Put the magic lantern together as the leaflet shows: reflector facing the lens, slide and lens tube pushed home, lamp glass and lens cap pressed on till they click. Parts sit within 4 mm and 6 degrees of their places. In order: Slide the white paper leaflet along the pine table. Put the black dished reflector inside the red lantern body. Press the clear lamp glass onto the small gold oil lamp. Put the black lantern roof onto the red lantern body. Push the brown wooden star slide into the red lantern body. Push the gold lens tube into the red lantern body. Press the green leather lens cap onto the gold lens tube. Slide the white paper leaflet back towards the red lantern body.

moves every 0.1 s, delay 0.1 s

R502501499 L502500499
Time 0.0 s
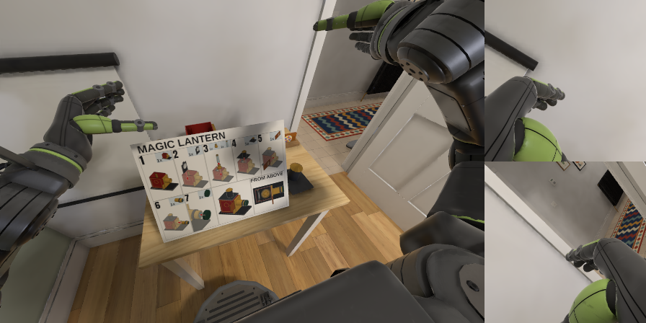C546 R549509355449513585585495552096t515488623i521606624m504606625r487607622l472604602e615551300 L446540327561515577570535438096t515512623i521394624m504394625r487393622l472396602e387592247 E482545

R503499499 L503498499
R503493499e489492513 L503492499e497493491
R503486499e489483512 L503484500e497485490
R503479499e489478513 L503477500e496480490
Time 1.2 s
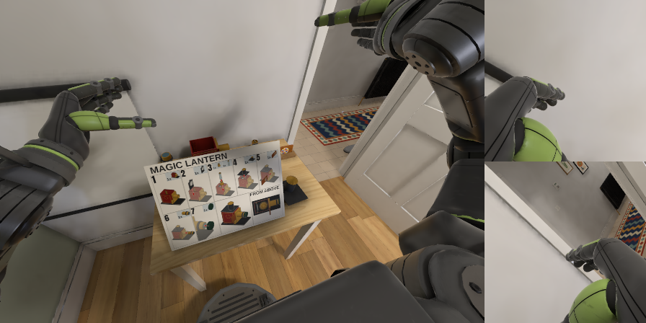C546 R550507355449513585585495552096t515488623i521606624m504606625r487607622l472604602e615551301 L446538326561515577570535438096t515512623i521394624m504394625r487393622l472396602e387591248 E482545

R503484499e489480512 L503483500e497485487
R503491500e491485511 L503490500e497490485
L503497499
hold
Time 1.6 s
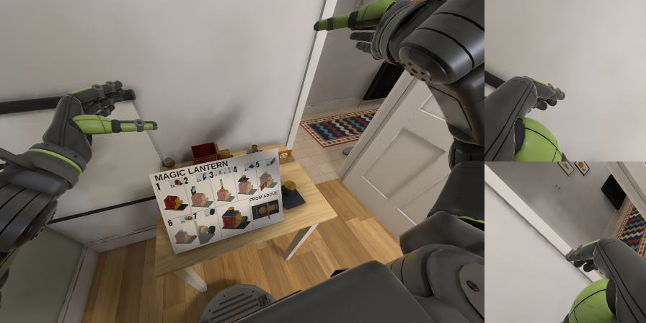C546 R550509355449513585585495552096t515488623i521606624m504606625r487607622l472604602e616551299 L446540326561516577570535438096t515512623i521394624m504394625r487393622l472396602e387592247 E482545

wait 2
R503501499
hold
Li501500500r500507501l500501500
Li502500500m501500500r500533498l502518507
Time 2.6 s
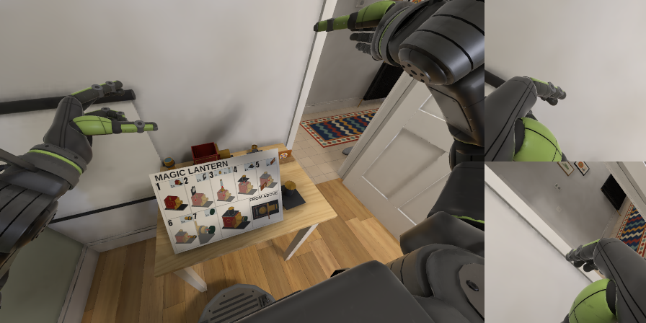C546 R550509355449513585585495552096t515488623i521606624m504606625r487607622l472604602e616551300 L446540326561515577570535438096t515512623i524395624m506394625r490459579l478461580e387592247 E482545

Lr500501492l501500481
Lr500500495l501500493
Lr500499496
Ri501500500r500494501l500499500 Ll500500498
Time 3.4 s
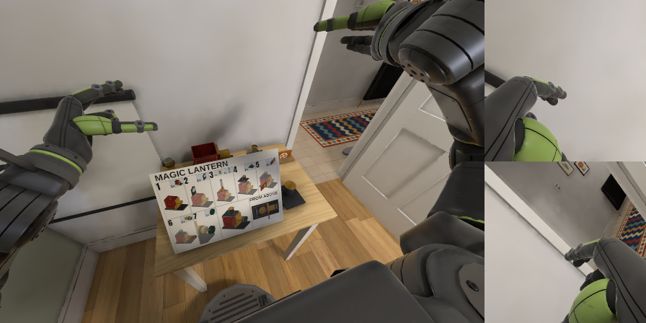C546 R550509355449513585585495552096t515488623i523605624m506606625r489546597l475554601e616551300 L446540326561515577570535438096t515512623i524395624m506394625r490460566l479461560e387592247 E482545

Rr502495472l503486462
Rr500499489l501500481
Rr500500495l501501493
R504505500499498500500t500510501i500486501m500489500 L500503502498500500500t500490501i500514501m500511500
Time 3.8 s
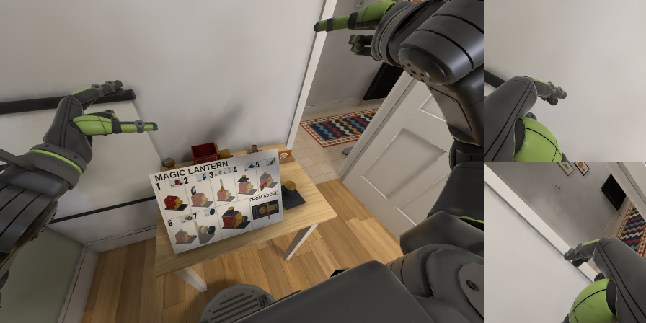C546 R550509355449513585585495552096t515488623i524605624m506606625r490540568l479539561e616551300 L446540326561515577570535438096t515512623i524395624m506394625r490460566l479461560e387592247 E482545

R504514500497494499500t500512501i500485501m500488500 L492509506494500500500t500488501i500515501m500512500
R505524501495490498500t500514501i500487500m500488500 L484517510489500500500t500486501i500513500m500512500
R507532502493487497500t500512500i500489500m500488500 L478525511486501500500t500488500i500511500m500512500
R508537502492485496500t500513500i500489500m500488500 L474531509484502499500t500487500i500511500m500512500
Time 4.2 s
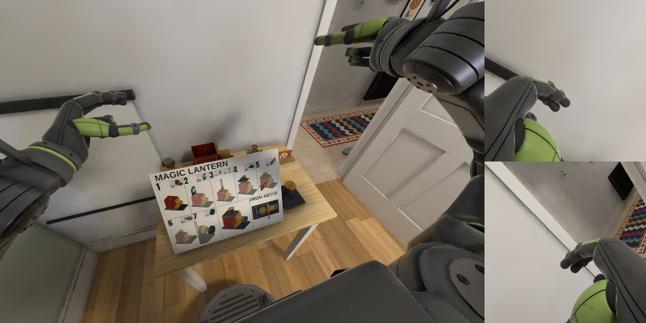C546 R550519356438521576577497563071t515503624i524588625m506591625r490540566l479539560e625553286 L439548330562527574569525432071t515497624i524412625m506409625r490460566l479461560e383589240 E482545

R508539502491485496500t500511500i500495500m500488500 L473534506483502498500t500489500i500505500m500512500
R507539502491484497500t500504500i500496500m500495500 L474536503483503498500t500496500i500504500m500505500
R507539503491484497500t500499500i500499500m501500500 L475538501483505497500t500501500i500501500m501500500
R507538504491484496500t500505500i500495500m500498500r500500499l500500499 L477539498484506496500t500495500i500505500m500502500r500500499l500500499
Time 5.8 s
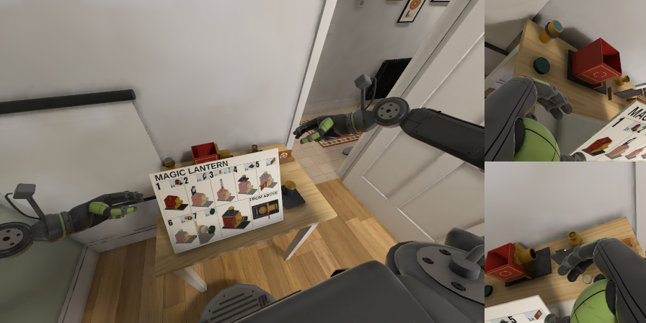C546 R549585358420556478497533594049t515515624i524579626m506579625r490540567l478539559e629553277 L422612313595523519528452417050t515485624i524421626m506421625r490460566l478461559e377584205 E482545

R495538497492485496500 L506504496
R494536496492486496500
R493533495493487496500 L502500499500500500500
R494526495495489497500
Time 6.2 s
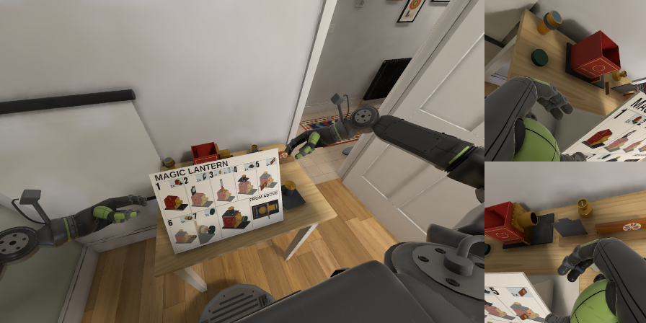C546 R546601356431556454479545587049t515515624i524579626m506579625r490540567l478539559e624561287 L423613312596521519527451417050t515485624i524421626m506421625r490460566l478461559e377585205 E482545

R496519495496492498500
R498512496497495498500
hold
hold
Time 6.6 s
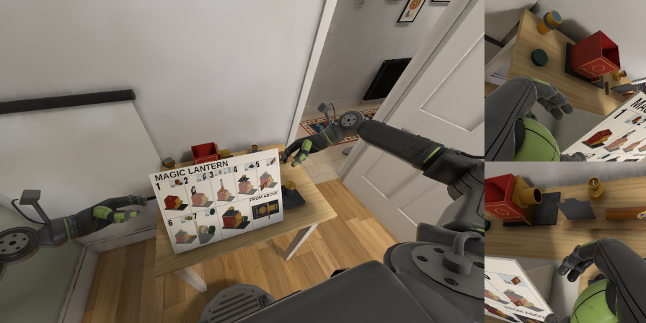C546 R545606355437556446473549583049t515515624i524579626m506579625r490540567l478539559e621564291 L423613312596521519527451417050t515485624i524421626m506421625r490460566l478461559e377585205 E482545

hold
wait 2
R504502499 L503500498
hold
hold
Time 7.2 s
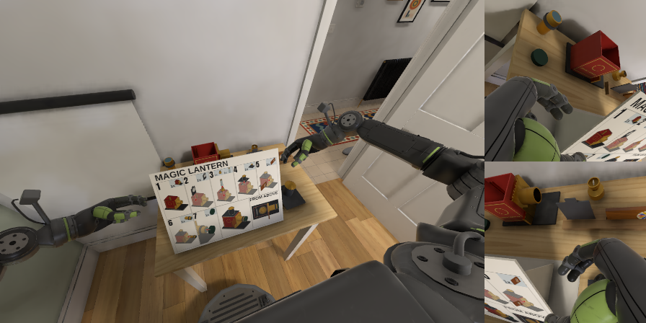C546 R545606355437556447474549583049t515515624i524579626m506579625r490540567l478539559e622564291 L423613312596521518527451417050t515485624i524421626m506421625r490460566l478461559e377585205 E482545

hold
R496506493t500505500i500495500m500495500 L508504503500501500500t500495500i500505500m500505500
R489511488501500500500 L516508507500502500500
R487514486t500505500i500495500m500495500 L520508507t500495500i500505500m500505500
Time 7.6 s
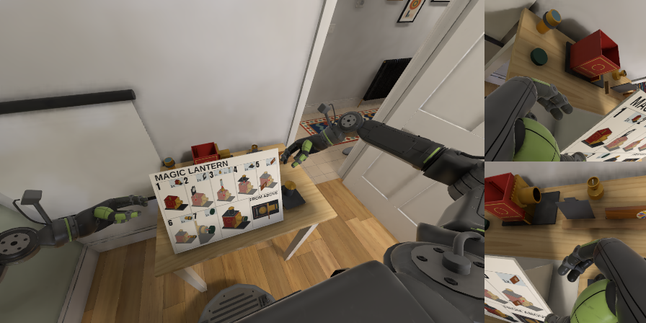C546 R543608353437556447474549583045t515517624i524576626m506576625r490540567l478539559e622564290 L425614313596521517526451417045t515483624i524424626m506423625r490460566l478461559e378588207 E482545

R487514485t500504500i500494500m500495500 L522507506500501501500t500496500i500506500m500505500
R487515485t500504500i500494500m500495500 L524506504t500496500i500506500m500505500
R487514486t500504500i500494500m500495500 L523505503t500496500i500506500m500505500
R488513488t500504500i500494500m500495500 L520504502t500496500i500506500m500505500
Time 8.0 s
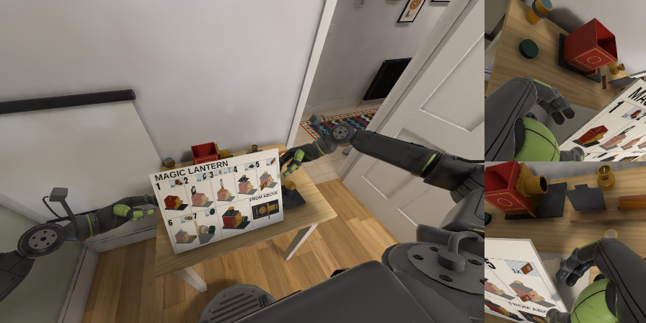C546 R537614347437556447474549583033t515522624i524569626m506570625r490540567l478539559e622565290 L434617315596521516525451416033t515478624i524431626m506430625r490460566l478461559e380592211 E482545

R491510490t500504500i500494500m500495500 L516503502t500496500i500506500m500505500
R496506493t500504500i500494500m500495500 L510502501t500496500i500506500m500505500
Rt500505500i500494500m500495500 Lt500495500i500506500m500505500
R502501499t500505500i500494500m500495500 Lt500495500i500506500m500505500
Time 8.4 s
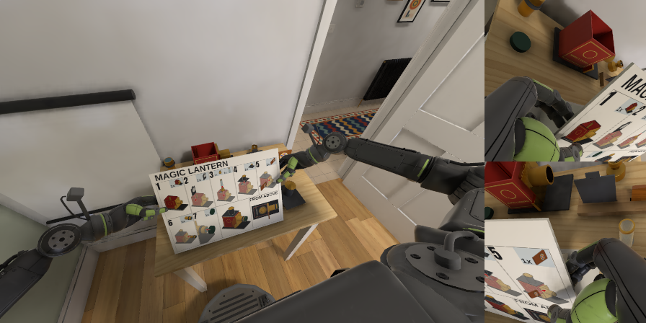C546 R533617344437556447474549583021t515527624i524562626m506564625r490540567l478539559e622566290 L439618316596521516525451416022t515473624i524438626m506436625r490460566l478461559e381593212 E482545

Rt500505500i500494500m500495500 Lt500495500i500506500m500505500
Rt500505500i500494500m500495500 Lt500495500i500506500m500505500
Rt499505500i500493500m500494500 Lt499495500i500506500m500505500
Rt499505500i499499499m500494500 Lt499495500i500503500m500505500
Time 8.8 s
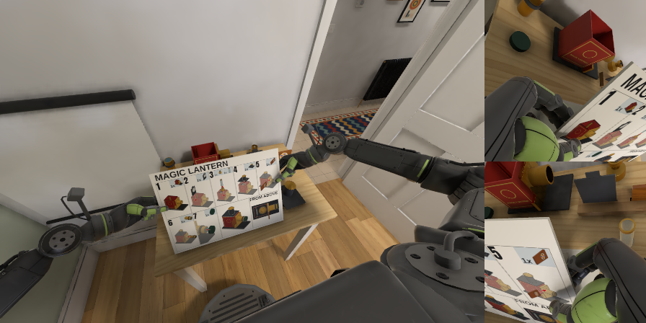C546 R533617344437556447474549583009t516533625i524555626m506558626r490540567l478539559e622566290 L439618316596521516525451416009t516467625i524445626m506442625r490460566l478461559e381593212 E482545

Rt500505500m500494500 Lt500495500i499501499m500505500
Rt500505500 Lt500495500m500505500
Rt500505500m500499499 Lt500494500
Rt501510497i499495499m499494497r500500498 Lt501490496i499507498m500504497r500500499
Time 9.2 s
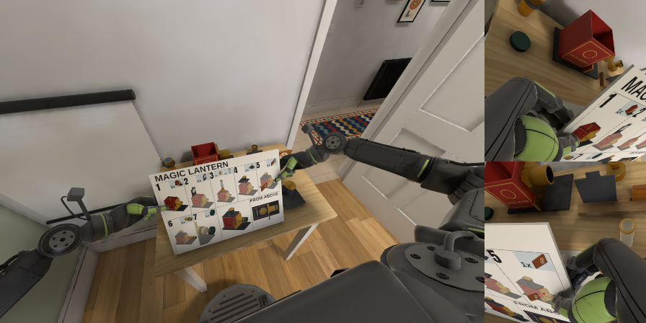C546 R533617344437556447474549583001t515537625i523555625m506553626r490540567l478539559e622566290 L439618316596521516525451416001t515463625i523446625m506447626r490460566l478461559e381593212 E482545

Rt502519492i498490497m499489494r500500497l501500497 Lt502481491i498512496m499509494r500500497l501500498
Rt504527486i497486494m499485491r500500497 Lt504473487i496515494m499513492
Rt503526487r500500497 Li496514494r500500497l501499497
Rt503527488m499485492r500500497l501500498 Li497514494r500500497
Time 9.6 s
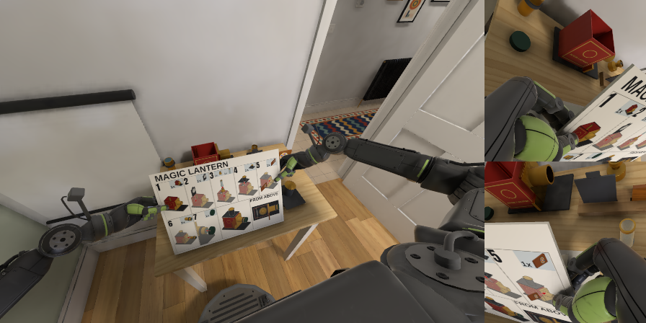C546 R532617344437556447474549583000t515539624i522552625m505552625r490540564l479539557e622566290 L439618316596521516525451416000t515461624i522448625m508449625r490460563l479461557e381593212 E482545

Rt504527488i499488495r500500497l501501498 L502499499l501500498
R504500499r500500497l500500498 L502498498r500500497l500500498
R504494495r500500497l500500498 L503493495
R505489489 L505489489t502473487i495513494r500499497l500500498
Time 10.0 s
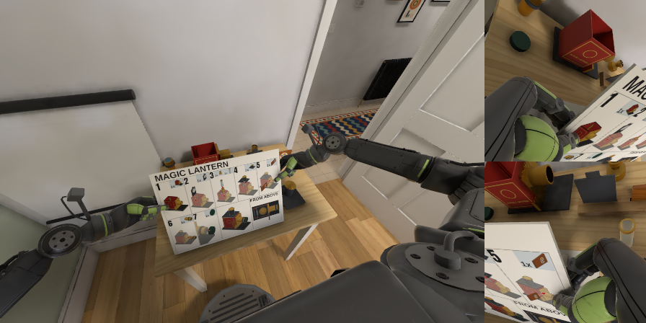C546 R533617344437556447474549583000t516539624i525551625m507551626r490540560l479540554e623565289 L440618316596521516525451417000t516461624i525449625m509449624r490460560l479460555e380592212 E482545

R509492478i496489495r500501498l500501498 L509491478
R512498469 L513497469r500499498l500499498
R514500465 L514499465
R514500465r499501499l500501499 L514500466
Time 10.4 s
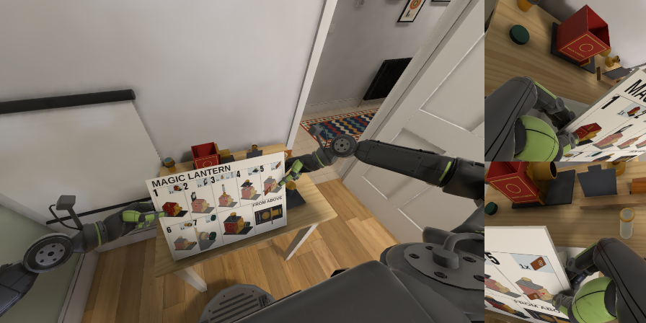C546 R536614334437557447474548584000t515539624i524551625m507551626r490541558l479541552e628557280 L443615305596522516525451416000t516461624i525449625m509449625r490459557l479460552e377584203 E482545

R512502470 L513502471t503473487r499499499l500499499
R511505476 L511505477
R507509486r500501499 L508508487
R505511495 L506509496r500499499
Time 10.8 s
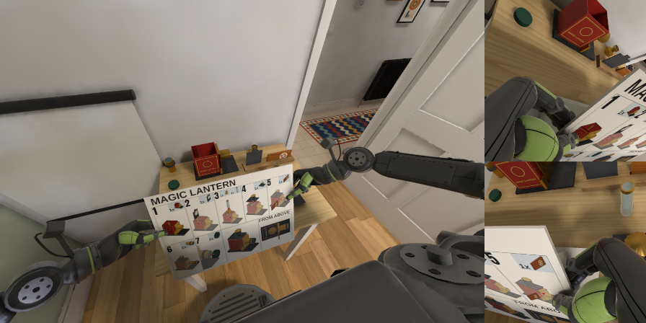C546 R540615322437557447474548584000t515539624i524551625m507551626r490541557l478541552e630551274 L446616294596521516525451416000t516461624i525449625m509449625r490458556l478458551e376576198 E482545

R504507499 L504506501
hold
hold
hold
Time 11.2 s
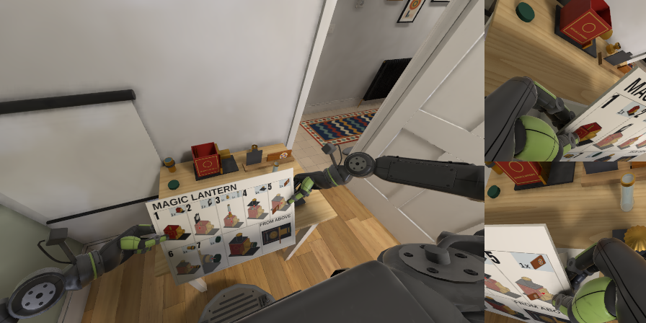C546 R540617322437557447474548583000t516539624i524551625m507551626r490542556l478541551e630551274 L447618293596521516525451416000t516461624i525449625m509449625r490457556l478458551e376578197 E482545

Rt501514495i498494498m499492496 L504500499500500500500t502486495i497507498m498506497
R503501499t499500500i500500501m500499500 L504500500t501500500i500501500m500501500
Rt500498500i500502500m500502500 Lt500502500i500498500m500498500
Rt500497500i501505500m500504500 Lt500504500i501493501m501496500
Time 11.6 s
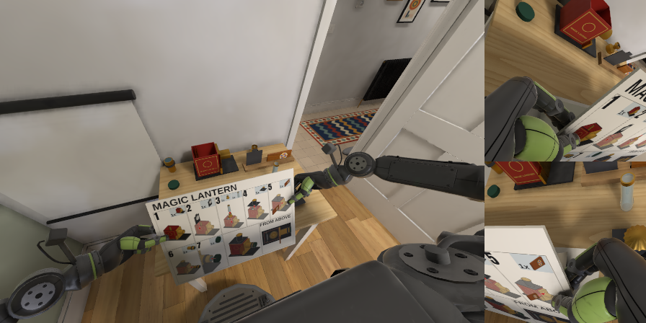C546 R540617322437557447474549583001t515537625i524552626m507552626r490542556l478541551e630551274 L447619293596521516524451416001t516464625i525448626m509448625r490457556l478458551e376578197 E482545

Rt500493499i501512500m500512499r500499502l500499502 Lt499507499i501488499m500489499r500501502l500501501
Ri500510500m499512499l500499504 Lt499507500i499489500m499491500r500503503l500500503
Rt500496500i499505500m499506500r500499506l500499503 Lt499503500i499495499m498494500r500502506l500501503
R504500499r500499504l501498503 L502500500i498499500m498499501r500501504l501502506
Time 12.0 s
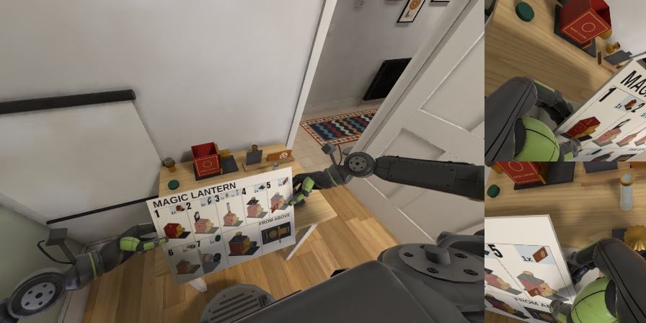C546 R540617322437557447474549583018t515530624i524563625m507564625r490541559l478540555e630551274 L447618293597521516524451416018t515470624i525437626m508438625r490460559l478459554e376578197 E482545

R509495504t500501500l501498503 L492498498r500500503
R515489510m500499500r500500502l501499503 L481496496r500500502l500500503
R519486514r500500502 L475494495r500500502l500500502
R521485516502499501500r500500502l500500502 L473494497r500500502
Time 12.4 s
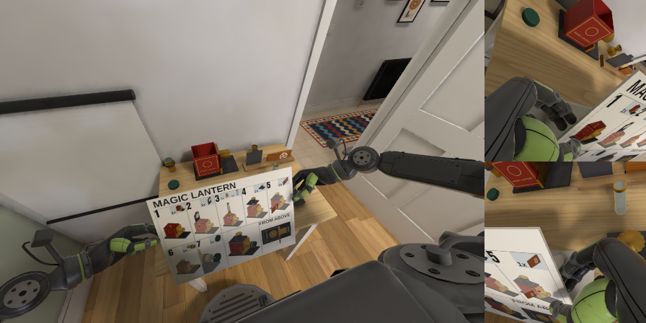C546 R545613326437557447474549583016t515531624i523562625m507563626r490540563l479539558e630550273 L439617292596521516525451416017t515469624i524437625m507438625r490460563l478460558e375571195 E482545

R518487518507498501500r500500502 L470495509r500500502
R514489520511496501500r500500502 L467497521r500500502e503524508
R509492522514495501500l500501501 L468499527e504533515
R505496522516495501500 L473499526e505534519
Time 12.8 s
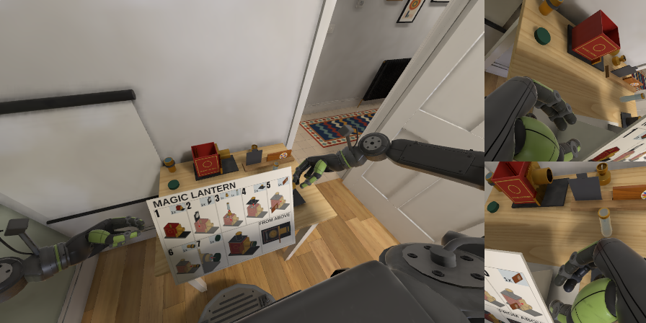C546 R550607335439563453469535588016t515531624i523562625m507563626r490540566l478539559e630550273 L424615300596521516524451416017t515469624i524437625m507438625r490460565l478461559e376575197 E482545

R503498522517495501500 L481500519e505528518
R502499521517495501500 L488500512
R500501521516495501500 L495500505
R498503521516495501500
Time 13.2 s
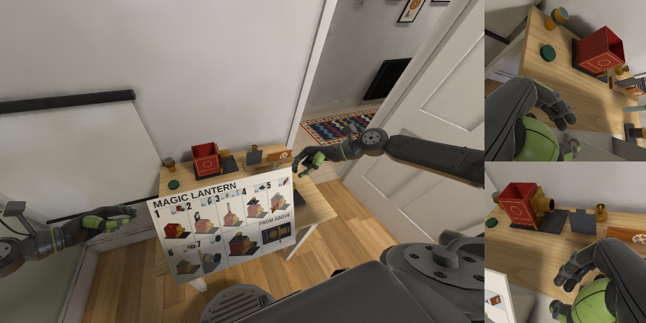C546 R550607346441573466461512592016t515531624i523562625m507563626r490540566l478539560e629552276 L418615306597521516524451416017t515469624i524437625m507438625r490460566l478461559e377581201 E482545

R497503521517495501500 L501500499500499501500
R498504520516495501500
R498504518514495501500
R499504516513496501500
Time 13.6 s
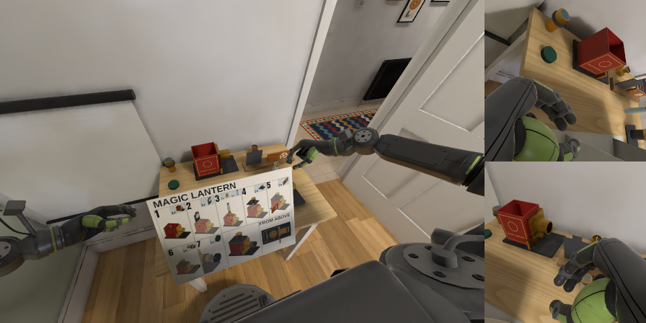C546 R548608356442579479454490588016t515531624i523562625m507563626r490540566l478539560e628557280 L417616306596521516525451417017t515469624i524437625m507438625r490460566l478461559e377581201 E482545

R501503512510498500500
R502502507506499500500
R502502502503499501500
hold
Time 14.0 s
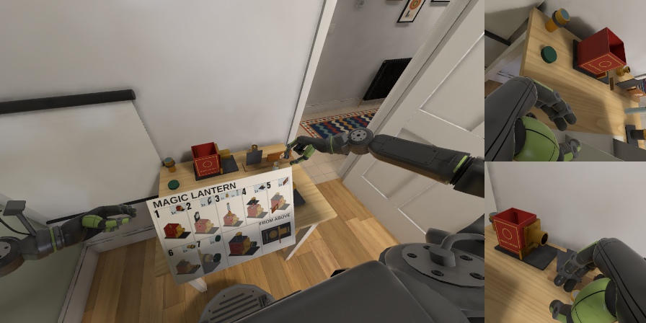C546 R547608360443581486452480585016t515531624i523562625m507563626r490540566l478539560e627559282 L417616306596521516525451417017t515469624i524437625m507438625r490460566l478461559e377581201 E482545

hold
R503501498500500500500
hold
hold
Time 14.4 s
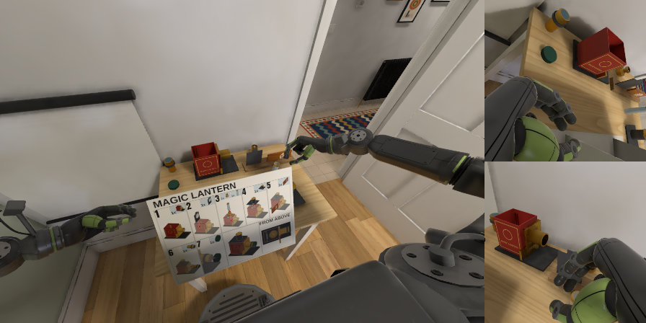C546 R547608360443581486452480585016t515531624i523562625m507563626r490540566l478539560e627559282 L417616306596521516525451417017t515469624i524437625m507438625r490460566l478461559e377581201 E482545

hold
hold
R504502498
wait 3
B501499497
B503498487
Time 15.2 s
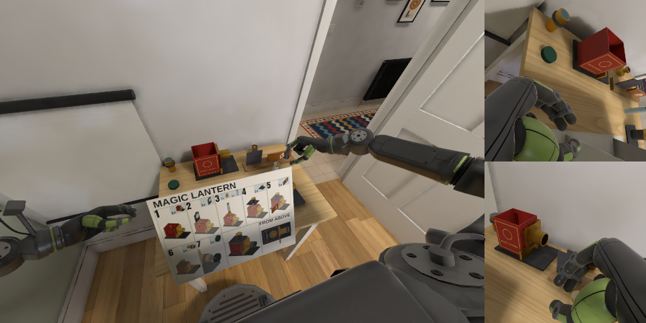C546 R547608360443581487452480585016t515531624i523562625m507563626r490540566l478539560e627558282 L417616306596521516525451416017t515469624i524437625m507438625r490460566l478461559e377581201 E482545

B505496472
B507493458
B510490447
B511489438
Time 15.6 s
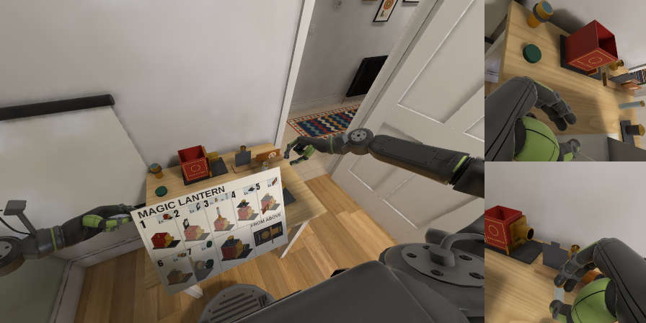C546 R547608361443581487452480585016t515531624i523562625m507563626r490540566l478539560e627559282 L418616307596521516525451416017t515469624i524437625m507438625r490460566l478461559e377581201 E482545

R504503499 B512488432
B513487429
B513487429
B512488432
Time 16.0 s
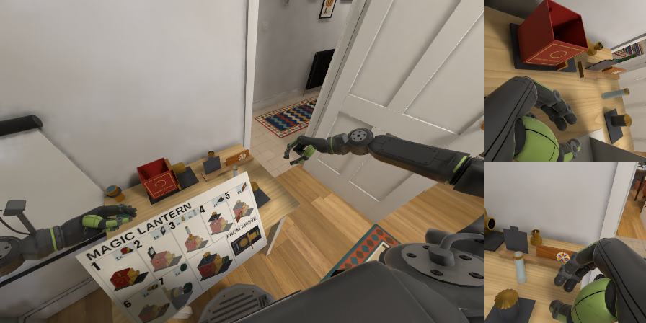C546 R547608360443581486452480585016t515531624i523562625m507563626r490540566l478539560e627558282 L418616306596521516525451416017t515469624i524437625m507438625r490460566l478461559e377581200 E482545

B511489437
B510490446
B508492458
B505495471
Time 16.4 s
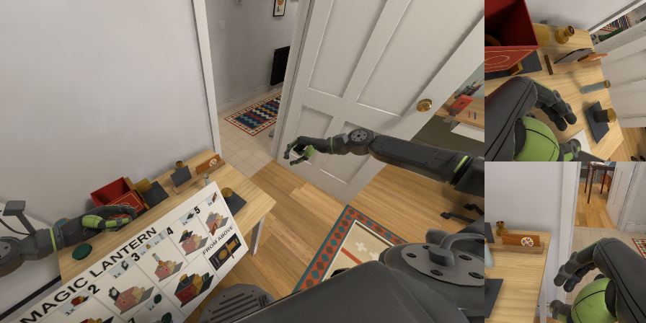C546 R547608360443581486452480585016t515531624i523562625m507563626r490540566l478539560e627558281 L417615306596521516525451416017t515469624i524437625m507438625r490460566l478461559e376581200 E482545

B503498485
hold
hold
hold
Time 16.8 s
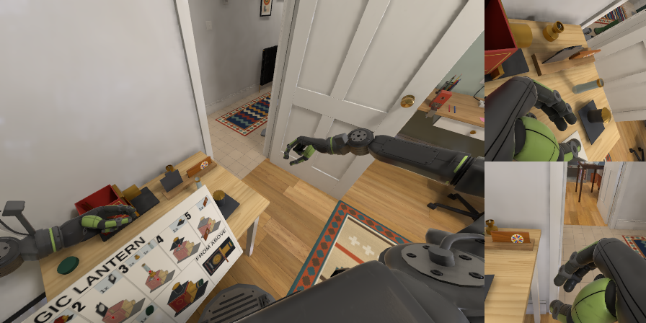C546 R547608360443581486452480585016t515531624i523562625m507563626r490540566l478539560e627558282 L417616306596521516525451416017t515469624i524437625m507438625r490460566l478461559e377581200 E482545

hold
hold
E510501
E534503
